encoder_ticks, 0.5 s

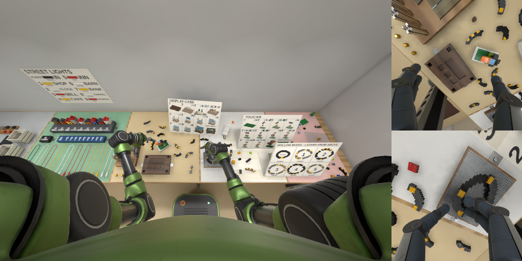R joints -14 -5 84 19 -43 149, 458 -104 51, -1 -1 -100, -82 -57 2, 27, tips 0 -22 145, 12 22 147, -12 22 146. L joints 28 -3 105 37 -87 113, 452 340 192, 0 0 -100, 74 -67 0, 126, tips 0 75 145, 12 -74 147, -12 -74 147. Torso joints 816. Base. Head 0 59. Camera 101 1 1006, 51 0 -86, 0 -100 0
1892,1988,3002,2266,1559,3746,27,0,-22,145,12,22,147,-12,22,146,2363,2011,3244,2473,1060,3333,126,0,75,145,12,-74,147,-12,-74,147,816,0,0,2048,2048,2719

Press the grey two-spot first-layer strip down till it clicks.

1882,2014,2966,2261,1572,3755,27,0,-22,145,12,22,147,-12,22,146,2363,2011,3245,2473,1060,3333,126,0,75,145,12,-74,147,-12,-74,147,816,0,0,2048,2048,2719
